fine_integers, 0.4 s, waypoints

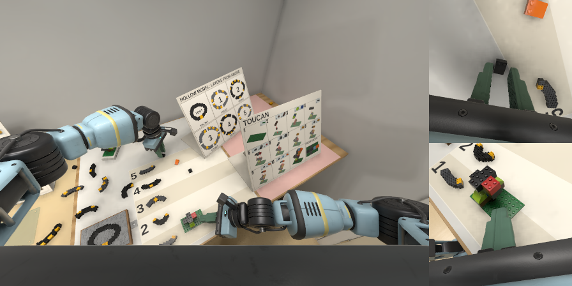R 306 37 18, 10 80 -60, 99 -12 0, 0. L 594 251 28, 0 0 -100, -98 20 1, 22. Base. Head 0 48. Camera 149 0 588, 67 0 -74, 0 -100 0
30628,3676,1840,-17801,-15684,-8917,0,59412,25073,2787,19869,-24325,-106,2250,0,0,0,-7,8374

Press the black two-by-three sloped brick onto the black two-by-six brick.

30630,3570,1143,-17953,-15743,-8757,0,59493,25052,1366,19893,-24330,-77,2250,-4,0,0,-1,8374
